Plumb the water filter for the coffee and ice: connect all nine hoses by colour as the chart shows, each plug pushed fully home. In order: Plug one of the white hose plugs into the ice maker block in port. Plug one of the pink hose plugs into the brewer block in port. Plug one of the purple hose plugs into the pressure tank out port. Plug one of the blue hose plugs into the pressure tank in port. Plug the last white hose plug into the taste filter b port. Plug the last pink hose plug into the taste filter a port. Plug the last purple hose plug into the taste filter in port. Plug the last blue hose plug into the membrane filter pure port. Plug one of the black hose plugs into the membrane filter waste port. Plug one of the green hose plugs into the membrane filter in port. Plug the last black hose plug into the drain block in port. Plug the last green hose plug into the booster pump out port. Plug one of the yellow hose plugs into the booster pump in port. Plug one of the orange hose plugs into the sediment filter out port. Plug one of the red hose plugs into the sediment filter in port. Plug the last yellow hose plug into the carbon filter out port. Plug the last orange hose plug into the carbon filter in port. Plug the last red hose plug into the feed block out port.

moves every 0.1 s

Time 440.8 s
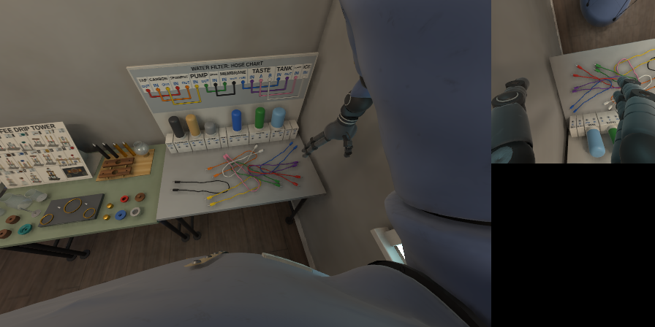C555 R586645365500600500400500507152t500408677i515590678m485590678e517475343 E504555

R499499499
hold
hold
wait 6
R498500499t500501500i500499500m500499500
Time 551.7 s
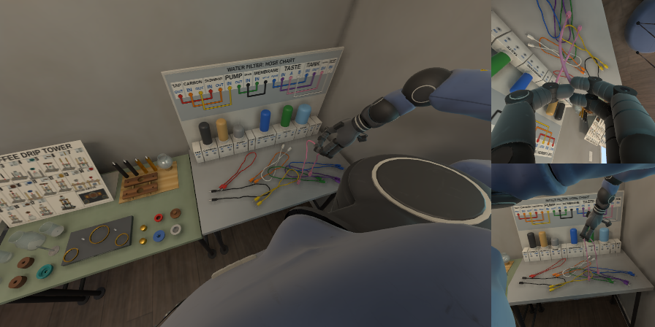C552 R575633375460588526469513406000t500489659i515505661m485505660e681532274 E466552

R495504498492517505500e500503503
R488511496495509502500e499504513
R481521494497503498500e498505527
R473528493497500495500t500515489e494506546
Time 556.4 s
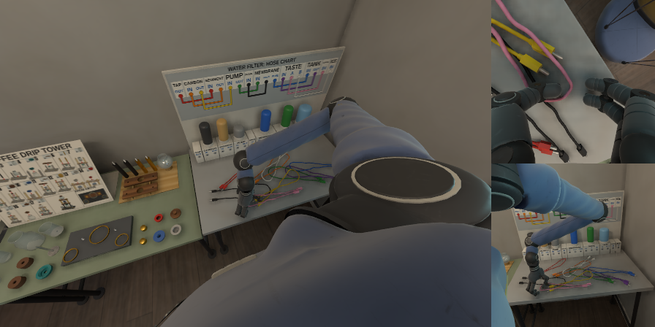C552 R498722346500600500459500409036t500470659i515528660m485528660e591598388 E466552

R501490500
R501482501t500500499
R501478502
R501478502
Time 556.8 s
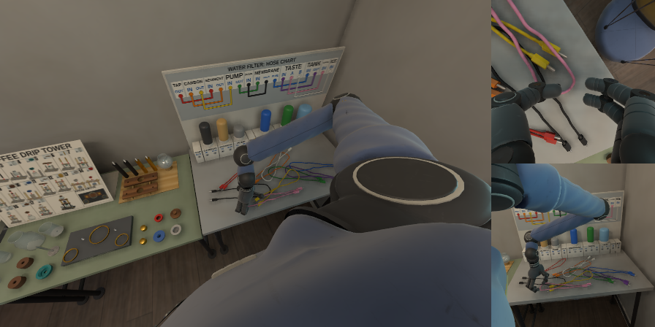C552 R498716347500600500459500409036t500470658i515528660m485528660e593595388 E466552

R501479502
R500480502
R500488501
R500496499
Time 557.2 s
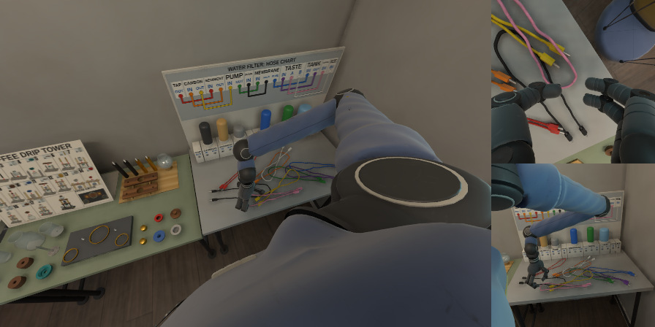C552 R499708348500600500459500409036t500470658i515528660m485528660e594591389 E466552

hold
hold
R506496511500503500500t500501500i500499500
R513494524500507500500t500504499i500497499m500497499e526484494
R520495536500513500500t500503501i500497500m500497500e534479491
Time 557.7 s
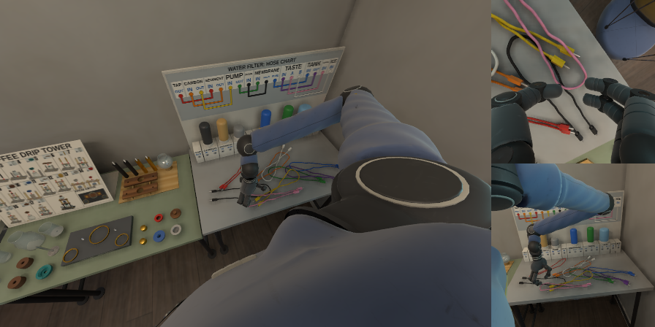C552 R502707354500600500454500411034t500471658i515527660m485528660e599588388 E466552

R524497544500519500500t500503499i500497499m500497499e537480488
R526498549500523500500t500507497i500493497m500493497e537482486
R526498550501524500500t500499500i500499500m500499500e532483487
R526498550501524500500t500504499i500496499m500496499
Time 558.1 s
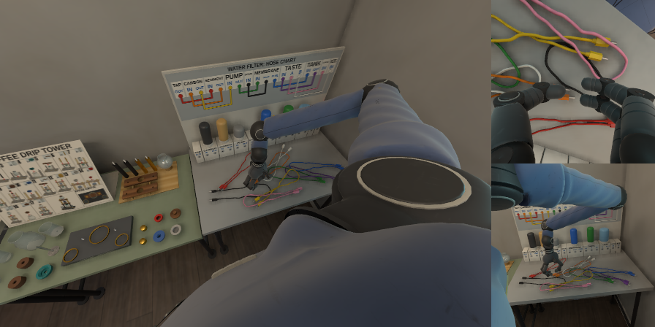C552 R512707375500600500428500431023t500477656i515522658m485522658e612580383 E466552

R526499549501523500500t500499502i500501502m500501502
R524505544501523500500t500503500i500498500m500498500
R520512537501523500500t500499501i500502501m500501501
R512518522501517500500t500499501i500501501m500501501
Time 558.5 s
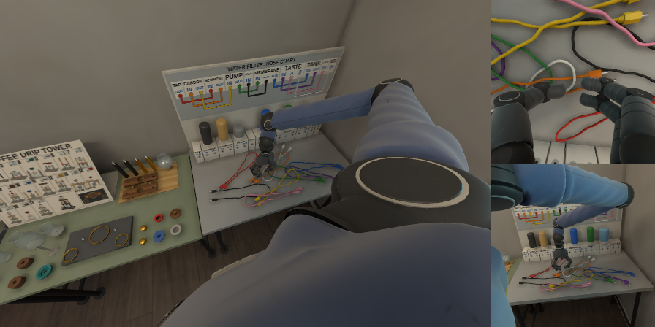C552 R524711397500600499407500464023t500477658i515522659m485522659e619577379 E466552

R504518508501509500500
R501511501501504500500
hold
hold
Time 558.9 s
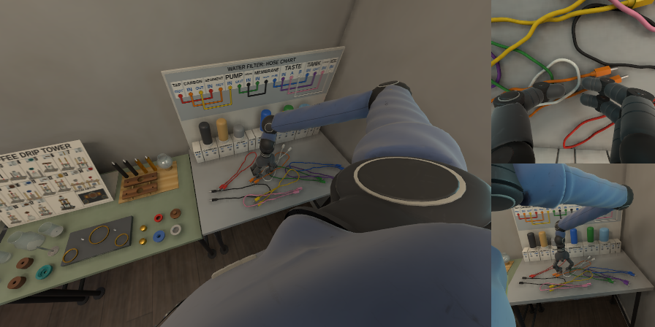C552 R524716398500600500405500469025t500476658i515523660m485523660e619579378 E466552

R499498498
hold
hold
R502499497500492500500
R504499495500484500500
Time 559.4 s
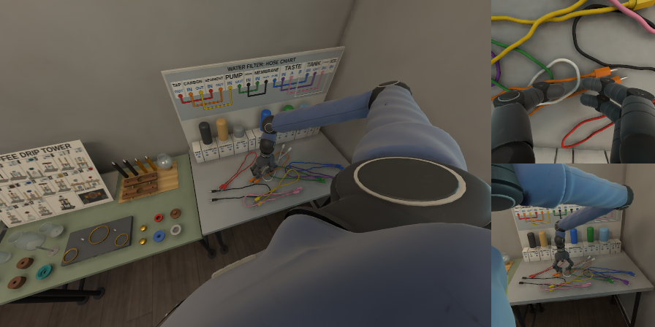C552 R525716397500600500406500465025t500476658i515523660m485523660e619579378 E466552

R505498494500478499500e502495500
R506498494501473499500e504494499
R507499493501470499500e506496497
R507499492500470499500e506497497
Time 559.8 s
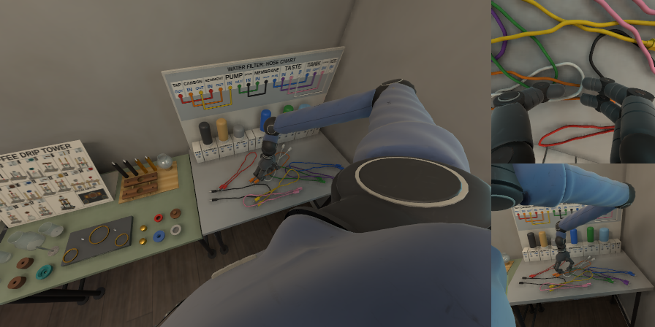C552 R527716396501600501424501435025t500476658i515523660m485523660e621577378 E466552

R507499493500470499500e506497497
R507499494501470500500e507495496
R506499493501470500500
R507500493501470500500
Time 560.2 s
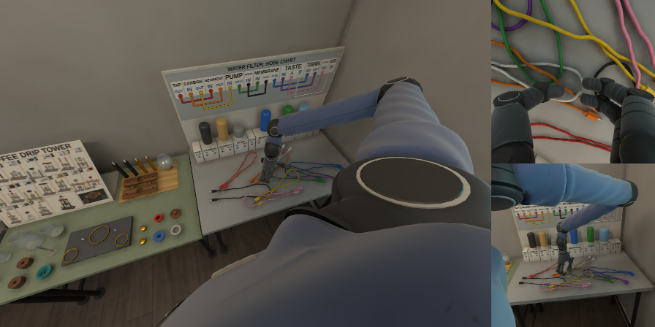C552 R531716393501600502467502406025t500476658i515523660m485523660e624575376 E466552

R507500493501470500500
R506500494501469500500
R505501494501470500500
R505502495501471500500
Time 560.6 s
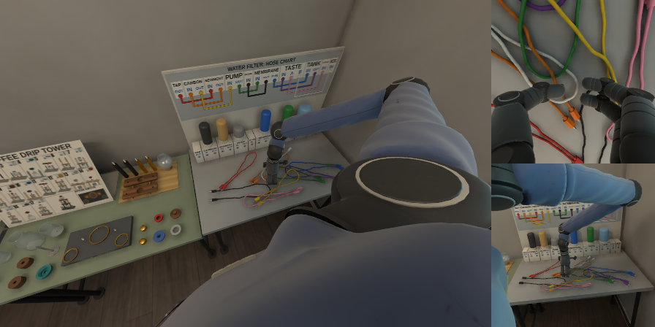C552 R533717391499600504514504401025t500476658i515523660m485523660e627574374 E466552

R504503496501471500500
R503504496501473500500
R503504496500479500500e503496499
R503504497500486500500
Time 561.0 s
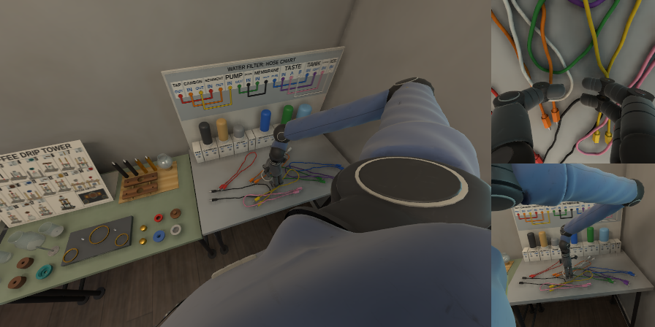C552 R535720389498600504551505414025t500476658i515523660m485523660e628574373 E466552

R501502498501493501500
hold
R499498499500500500500
hold
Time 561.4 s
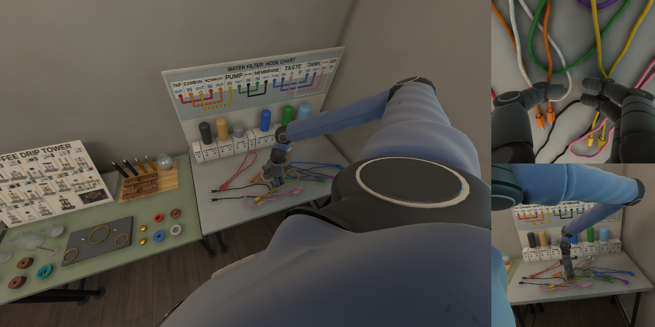C552 R535721389497600504557505418025t500476658i515523660m485523660e629574373 E466552

hold
R500499498
R500501498
R500503499
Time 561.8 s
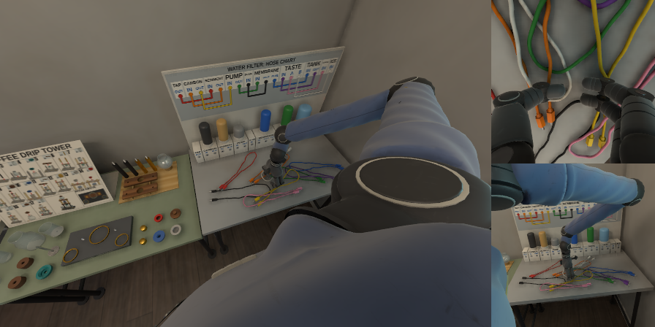C552 R535721389497600504557505418025t500476658i515523660m485523660e628574373 E466552

R500504499
R500504499
R500504499
R500504498
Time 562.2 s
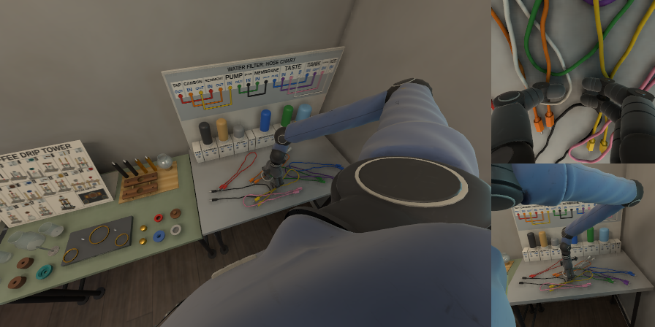C552 R535723389497600504557505418025t500476658i515523660m485523660e628575373 E466552

R500504498
R500504499
R500505499t500499500
R500498499
